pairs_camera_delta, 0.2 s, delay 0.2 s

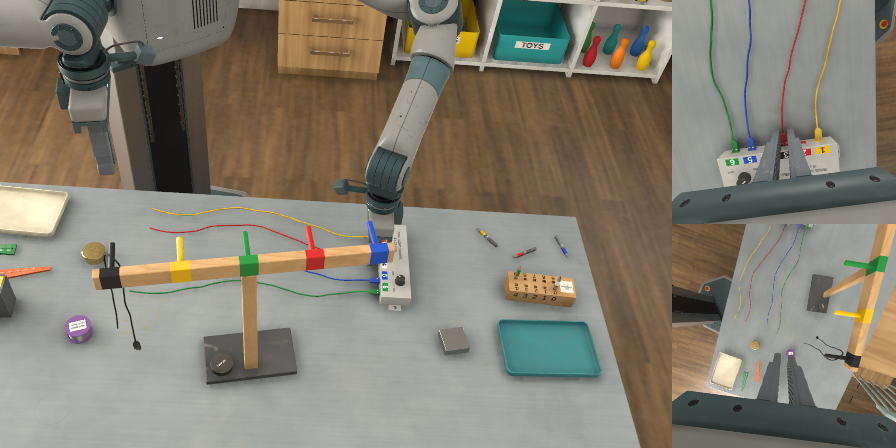R -367 -98 1158, -8 66 74, 17 74 -65, 13. L 79 70 1565, -7 66 74, 1 -74 67, 13. Camera 2022, 8 -66 -75

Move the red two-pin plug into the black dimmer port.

R: position x=+0 y=+0 z=+0 rotation rx=-0.1 ry=+0.0 rz=+0.0 | L: position x=-1 y=-2 z=-3 rotation rx=+0.1 ry=-0.1 rz=+0.1 grip=+13
